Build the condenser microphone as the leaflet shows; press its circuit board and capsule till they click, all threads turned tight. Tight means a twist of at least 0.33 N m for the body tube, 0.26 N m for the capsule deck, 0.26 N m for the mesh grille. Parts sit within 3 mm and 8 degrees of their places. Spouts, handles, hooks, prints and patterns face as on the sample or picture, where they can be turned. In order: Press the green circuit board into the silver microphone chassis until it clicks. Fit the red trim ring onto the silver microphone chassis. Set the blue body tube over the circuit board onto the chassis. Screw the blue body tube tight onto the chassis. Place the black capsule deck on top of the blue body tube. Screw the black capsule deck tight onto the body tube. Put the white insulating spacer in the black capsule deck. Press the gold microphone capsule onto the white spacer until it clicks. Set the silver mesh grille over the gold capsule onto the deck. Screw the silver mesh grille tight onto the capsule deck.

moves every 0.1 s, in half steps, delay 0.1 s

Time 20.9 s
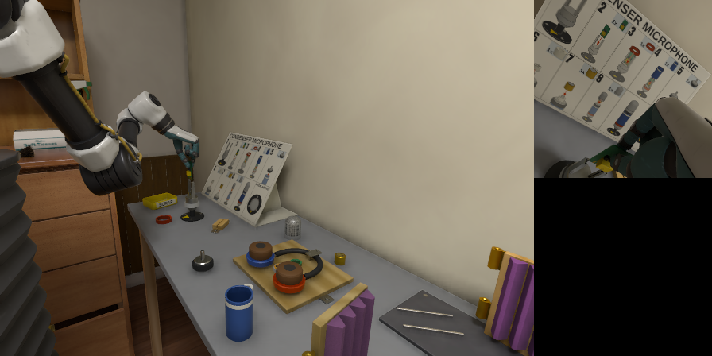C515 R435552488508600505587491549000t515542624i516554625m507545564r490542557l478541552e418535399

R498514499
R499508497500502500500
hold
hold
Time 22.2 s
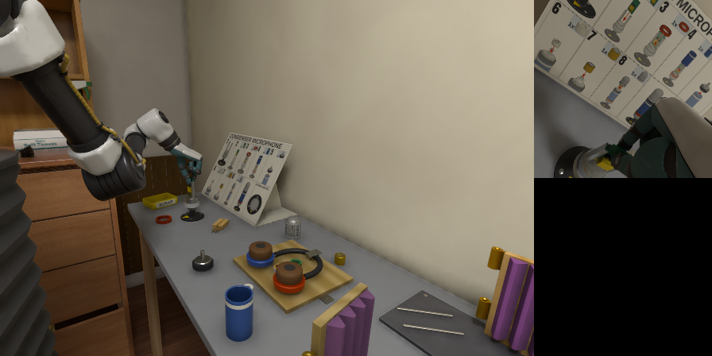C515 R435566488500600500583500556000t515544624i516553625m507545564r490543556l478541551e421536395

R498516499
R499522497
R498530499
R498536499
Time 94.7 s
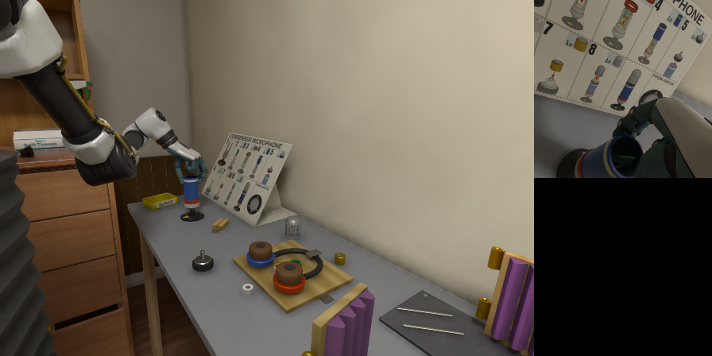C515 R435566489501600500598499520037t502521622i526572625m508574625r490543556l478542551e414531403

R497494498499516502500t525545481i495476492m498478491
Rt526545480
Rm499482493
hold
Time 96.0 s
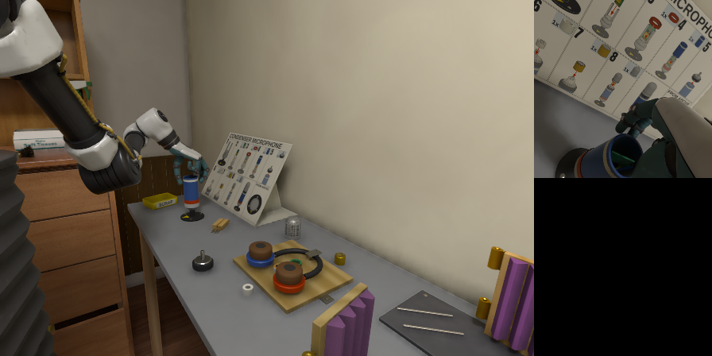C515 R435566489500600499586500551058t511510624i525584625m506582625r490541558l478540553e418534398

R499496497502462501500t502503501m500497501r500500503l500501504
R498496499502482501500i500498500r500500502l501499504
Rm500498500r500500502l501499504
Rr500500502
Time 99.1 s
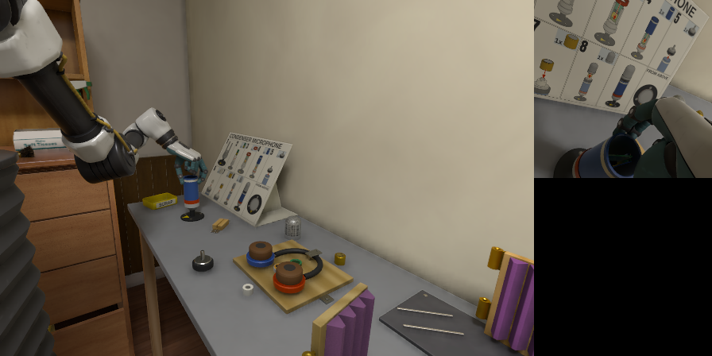C515 R436566488501600500599499516037t503521623i526572625m508573625r490543556l478542551e413530404

Rt525545481i496475492m497478492
hold
hold
R496494507t517535489i496480495m500487495
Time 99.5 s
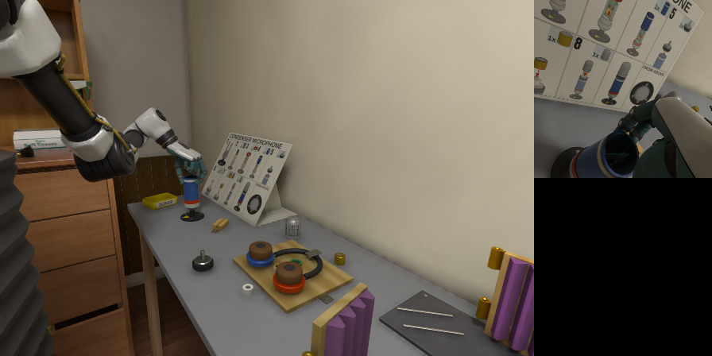C515 R436566487501600500599499512035t506521623i525573625m504569624r490543556l478542551e412530405

R494488508t507512499i498493499m501496499
R494470508t499499500i500501500m501502500
R498448506t500497500i500503500m501504500
R511434498502502501500t500495499i500504499m501505499
R530442484t506486500i499515500m501514500r500498503l501498504
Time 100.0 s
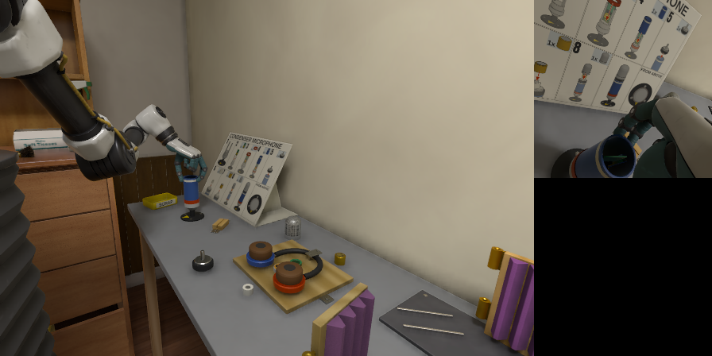C515 R436563488500600500599500512041t505518624i525575626m505573625r490543556l478542551e412529406

R557468458t507489501i499510500m501511501l500499503
R573494434t507494501i499505500r500498507l501498506
R574514415t505500501r500500504l500499503
R563524405t503502500r500500503l500500503
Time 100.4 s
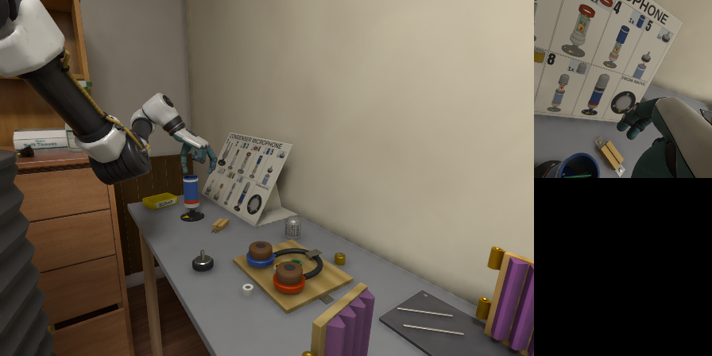C515 R443555483500600500599500511064t511507624i524587626m506585625r490541559l478540554e424531401

R550530396r500500502l500500502
R541532392t501501500r500500502
R533534390500504500500r500500502
R527536391500506500500r500500502l501500501
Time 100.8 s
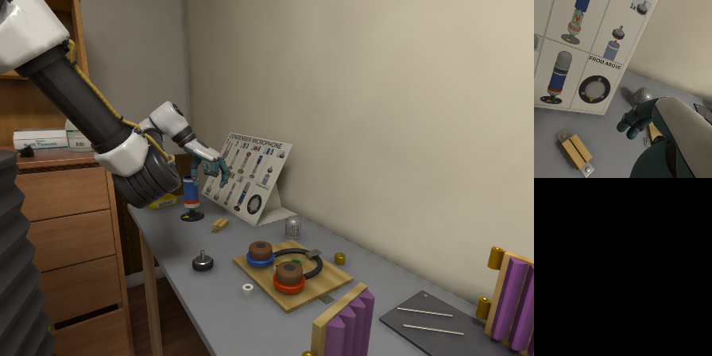C515 R456561464500600500599500511062t514508624i524585625m506585626r490541563l478540558e445534381

R520538388498508499500
R515536387498508499500r500499501l501500501
R508536387499508502500
R504536390499508502500
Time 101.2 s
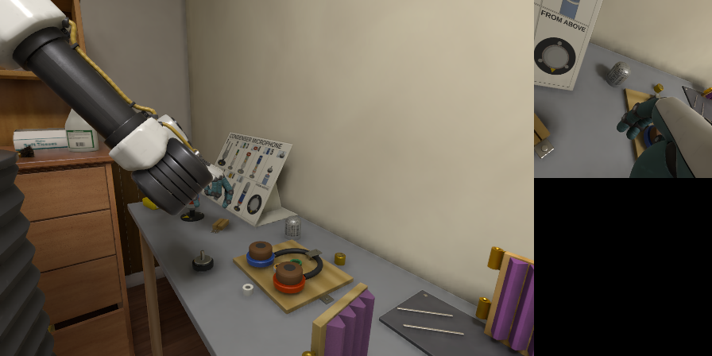C515 R462568441501600501600499507062t515508624i524585625m506585626r490541565l479539559e464527361

R499538393497508501500
R496536401498506499500
R493530423500504500500
R493524445
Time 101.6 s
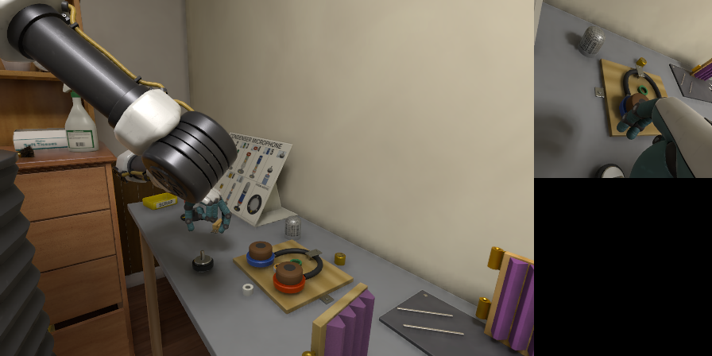C515 R463576419500600500600500501062t515508624i524585625m506585626r490540566l479539559e473517345

R494514472
R497506491498502499500
hold
hold
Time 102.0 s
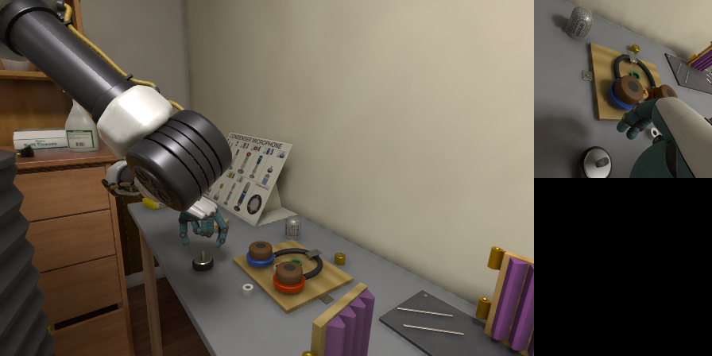C515 R462581409500600501600500500062t515508624i524585625m506585626r490540566l479539559e472517338

hold
hold
hold
R493500503
hold
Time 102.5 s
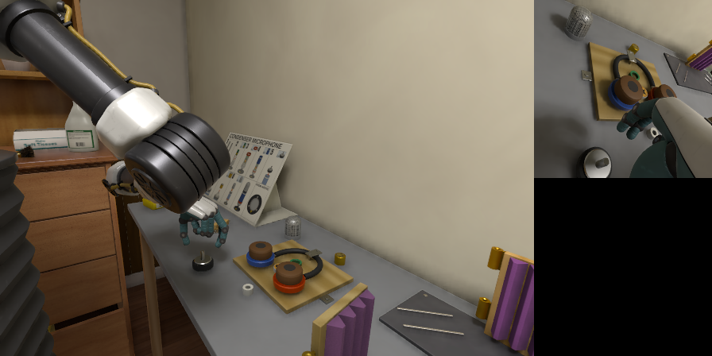C515 R462581409500600500600500499062t515508624i524585625m506585626r490540566l479539559e472518338

R495498504
hold
hold
hold
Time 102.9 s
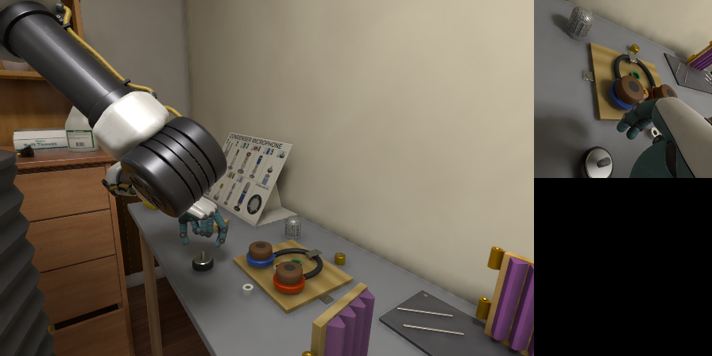C515 R462581409500600500600500499062t515508624i524585625m506585626r490540566l479539559e471519338

R496520502
R496542502499500502500
R494556501
R497554501
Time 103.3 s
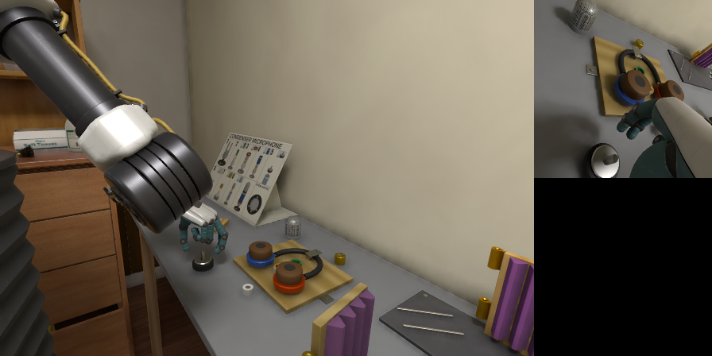C515 R462587410500600500600500499062t515508624i524585625m506585626r490540566l479539559e467523336

R497546501
R497532501
R497516501
hold
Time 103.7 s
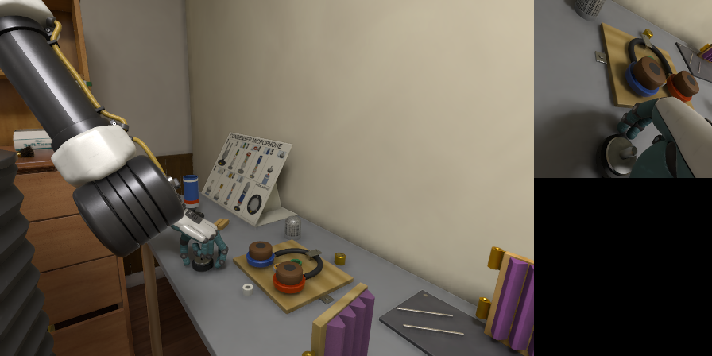C515 R461595409499600500600501499062t515508624i524585625m506585626r490540566l479539559e458530334

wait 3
Rt500505500i500495500m500495500
hold
Ri500495500m500495500
Rt500504500i500495500m500495500
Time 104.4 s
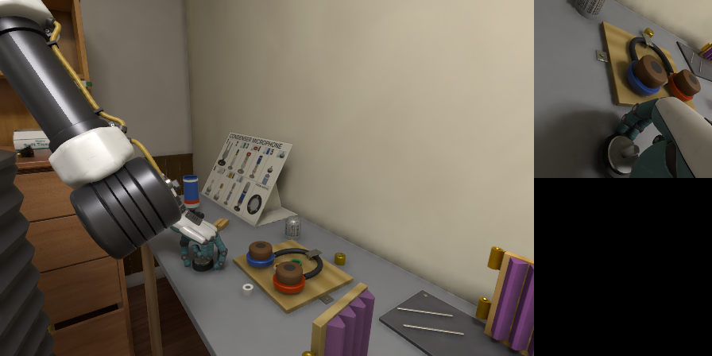C515 R461596410500600500600500499057t515511624i524583625m506583626r490540566l479539559e457530334

Rt500504500i500495500m500494500
Rt500504500i500495500m500494500
Rt500499500i500495500m500499500
Rt500503500i499499500m500498499
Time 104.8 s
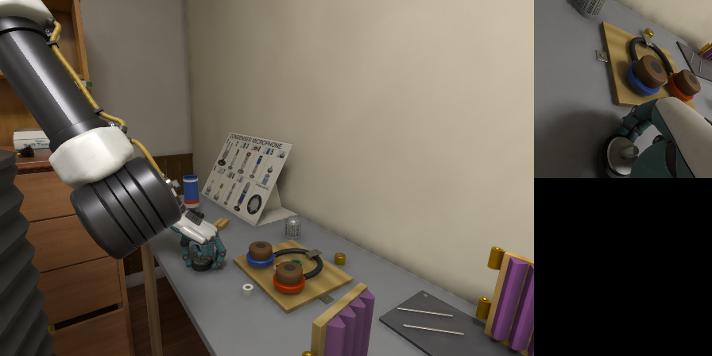C515 R461596410500600500600500499048t515514625i524577625m506576626r490540566l479539559e458530334

Rt501510499i499497500m500496499r500500498l500500498
Rt501516498i499495499m500493498r500500497
R497494501t501516498l500500497
R497478501t501516498i499492499m500491498r500500497
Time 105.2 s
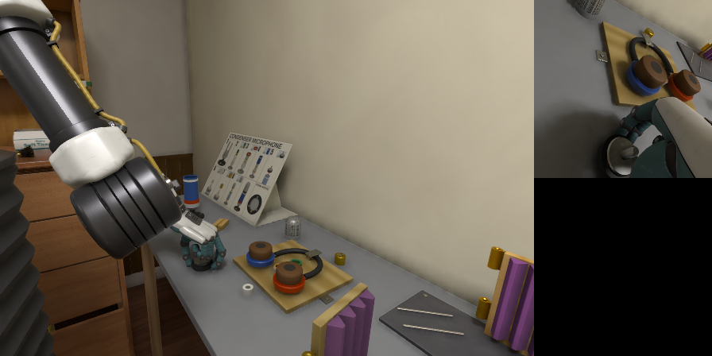C515 R461596410500600500600500499046t515515625i524576626m506576626r490540564l479539558e458530334

R498460503500498500500r500500497l501501498
R493450517500494500500l501501498
R488450533500490500500r500500497l501501498
R477446557500482500500
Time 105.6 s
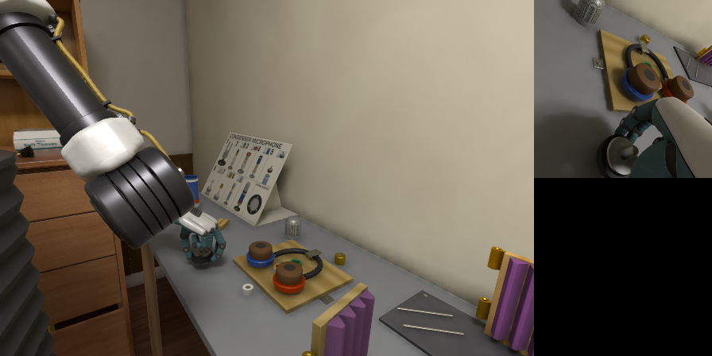C515 R461590410500600500600500501045t515516625i524576626m506575626r490540561l479540555e462527335

R473442573500474500500r500501497l500500498
R469442583500466500500
R469446583500462500500t500516497l500500498
R471450577500462500500
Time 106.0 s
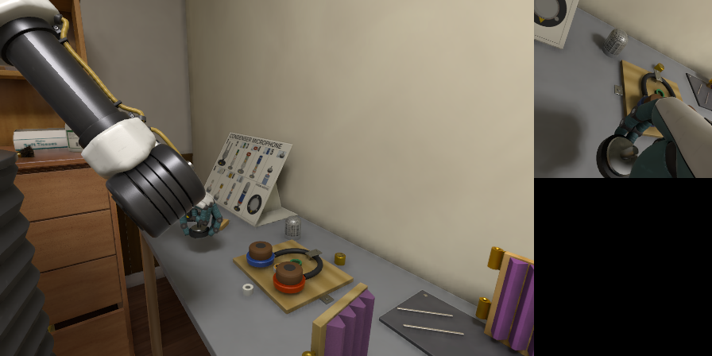C515 R457579424499600500598501518045t515516625i524576626m506575626r490541558l479541553e463528344

R473454576501462498500r499501499l500501499
R473458573501462498500
R474460572500462500500
R473462569500462500500r500501499
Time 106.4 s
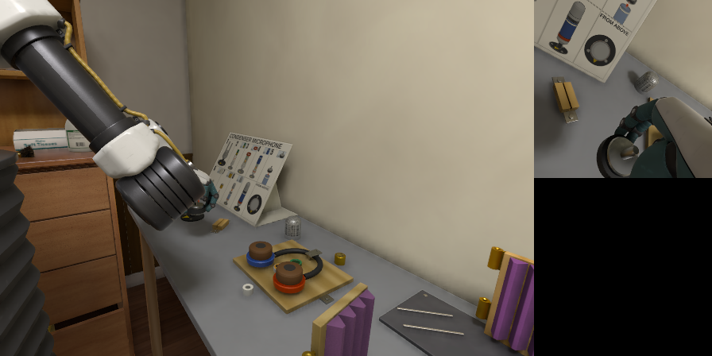C515 R452570439500600500590500544045t515516624i524576626m506575626r490541557l478541551e460531354

R473462569500462500500
R473464569500462500500
R474464572503460499500
R473466573503462499500
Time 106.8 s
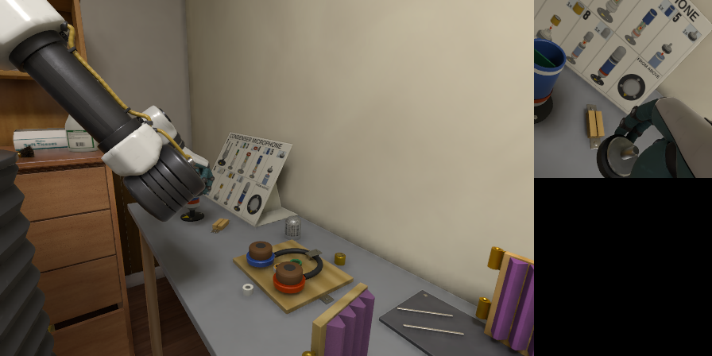C515 R447562454500600499575501566045t515516624i524576626m506575626r490542556l478542551e458531364

R472464578500462500500
R468464584500462500500
R466466590500462500500
R467476589502468501500
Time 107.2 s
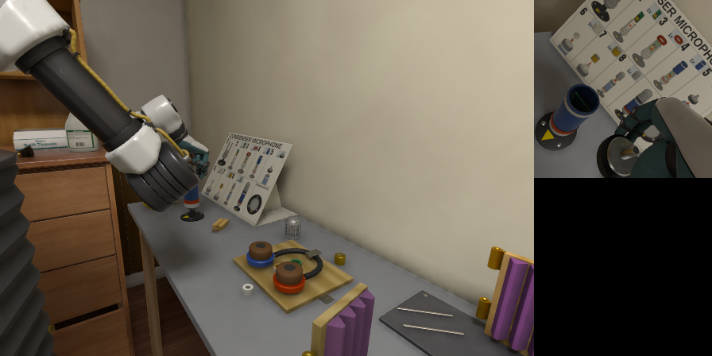C515 R442556470500600499554501584045t515516624i524576626m506575626r490542556l478542551e452532376

R470484584503474499500
R476502561503482499500
R484516538501488498500
R492516516500494500500
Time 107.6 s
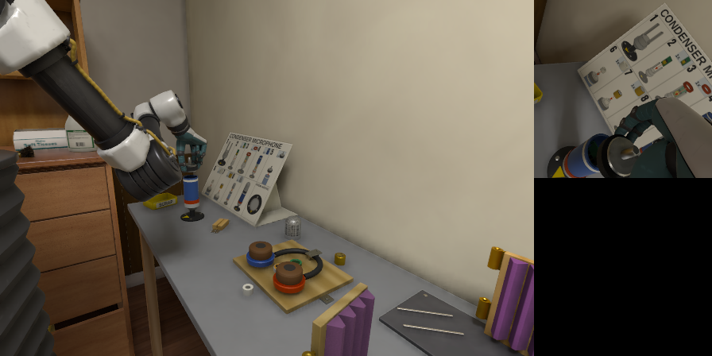C515 R436553485500600500538500592045t515516624i524576626m506575626r490542556l478542551e441533389

hold
hold
hold
hold
